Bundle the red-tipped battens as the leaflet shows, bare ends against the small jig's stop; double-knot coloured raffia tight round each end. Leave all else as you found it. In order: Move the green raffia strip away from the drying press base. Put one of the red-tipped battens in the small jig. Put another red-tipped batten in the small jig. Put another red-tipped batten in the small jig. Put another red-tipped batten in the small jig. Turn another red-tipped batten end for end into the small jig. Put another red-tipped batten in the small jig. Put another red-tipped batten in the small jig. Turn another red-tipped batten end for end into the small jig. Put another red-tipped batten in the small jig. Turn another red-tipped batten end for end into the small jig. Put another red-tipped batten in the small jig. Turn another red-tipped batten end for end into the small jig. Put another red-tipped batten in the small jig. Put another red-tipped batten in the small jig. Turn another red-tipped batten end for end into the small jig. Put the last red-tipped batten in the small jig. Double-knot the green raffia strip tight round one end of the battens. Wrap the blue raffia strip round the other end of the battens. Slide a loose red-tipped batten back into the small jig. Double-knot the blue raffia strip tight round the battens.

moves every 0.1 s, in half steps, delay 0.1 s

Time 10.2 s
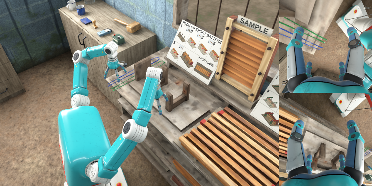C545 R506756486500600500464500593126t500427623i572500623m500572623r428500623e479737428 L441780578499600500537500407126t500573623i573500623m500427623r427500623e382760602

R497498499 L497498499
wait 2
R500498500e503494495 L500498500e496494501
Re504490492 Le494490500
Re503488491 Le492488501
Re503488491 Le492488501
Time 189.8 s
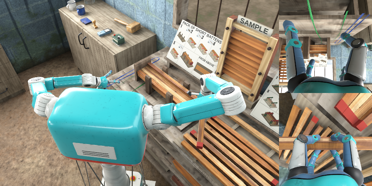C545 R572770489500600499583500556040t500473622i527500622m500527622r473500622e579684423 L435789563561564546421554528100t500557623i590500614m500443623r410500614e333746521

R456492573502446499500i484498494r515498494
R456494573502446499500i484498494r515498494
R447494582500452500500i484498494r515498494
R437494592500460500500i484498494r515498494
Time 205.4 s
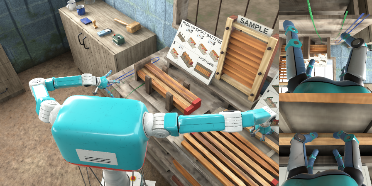C545 R656806467519597515511483598062t500464623i535500623m500540623r461500623e588725429 L435789563561564546421554528100t500557623i590500614m500443623r410500614e332751524

R500502500510500486500m500501500
R500498500508500491500m500499500r499500501
Rt500502500i497500500r500500499
Rt500508498i489500497m500489498r511500497
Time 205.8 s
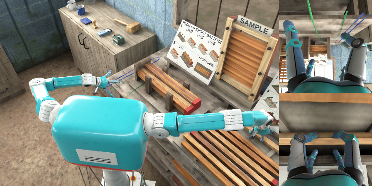C545 R656807467527594521509476597063t500464623i535500623m500541623r459500624e587720426 L435789563561564546421554528100t500557623i590500614m500443623r410500614e332751524

Rt500513496i481500494m500482496r519500495
Rt500513496i482500494m500481495r520500495
Rt500507499i490500498m500490498r511500498
R500500500t500490503i515500504m500508503r491500503
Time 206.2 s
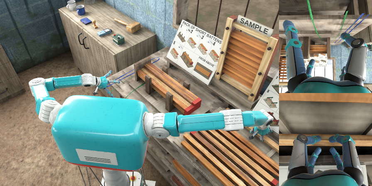C545 R656807467526594521509476597037t500476620i521500619m500526620r474500620e587720426 L435789563561564546421554528100t500557623i590500614m500443623r410500614e332751524

R499500503t500487504m500513504
Rt500489502i520500504m500511503
Ri511500502
Ri503500500
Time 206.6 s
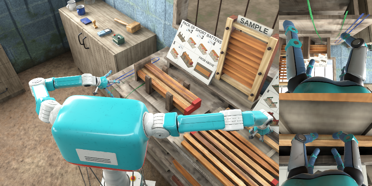C545 R656807467526594521509476597055t500466623i534500623m500534623r466500623e587721426 L435789563561564546421554528100t500557623i590500614m500443623r410500614e332751524

hold
R504504499
R508514499
R508520499
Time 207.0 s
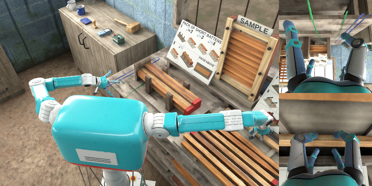C545 R656808467526594521509476597056t500465623i536500623m500535623r465500623e587721427 L435789563561564546421554528100t500557623i590500614m500443623r410500614e332751524

R504518501
R503514501m500501500r498500500
hold
Rr498500501
